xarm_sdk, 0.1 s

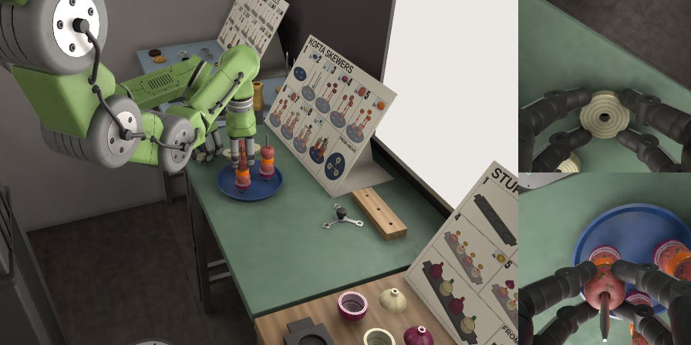R 449 122 105, 0 0 -100, 33 94 0, 11, tips 18 -13 145, 18 13 145, -18 13 145, -18 -13 146. L 407 312 14, 0 0 -100, -43 90 0, 20, tips 19 18 145, 18 -18 145, -18 -18 145, -18 18 145. Base. Camera 85 -794 795, 33 73 -59, 91 -41 -1
right.set_servo_cartesian([448.7, 121.9, 104.8, 179.9, 0.2, 160.7])
right.set_gripper_position(71)
right.move_thumb(18.2, -13.3, 145.4)
right.move_index(18.4, 13.3, 145.3)
right.move_middle(-18.4, 13.3, 145.4)
right.move_ring(-18.4, -12.8, 145.5)
left.set_servo_cartesian([407.0, 311.7, 13.6, -179.9, 0.0, -154.4])
left.set_gripper_position(137)
left.move_thumb(18.6, 18.2, 145.4)
left.move_index(18.4, -18.2, 145.4)
left.move_middle(-18.4, -17.9, 145.3)
left.move_ring(-18.4, 17.8, 145.4)
base.move(0.0, 0.0, 0.0)

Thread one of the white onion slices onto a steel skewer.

right.set_servo_cartesian([448.6, 121.9, 105.0, 179.9, 0.2, 160.7])
right.set_gripper_position(0)
right.move_thumb(18.2, -6.9, 142.7)
right.move_index(19.4, 5.4, 143.0)
right.move_middle(-17.4, 3.3, 141.4)
right.move_ring(-17.4, -5.0, 142.3)
left.set_servo_cartesian([407.3, 311.8, 14.0, -179.9, 0.1, -154.4])
left.set_gripper_position(26)
left.move_thumb(18.5, 10.7, 143.6)
left.move_index(18.4, -6.5, 141.8)
left.move_middle(-18.4, -7.6, 142.5)
left.move_ring(-18.4, 7.2, 142.5)
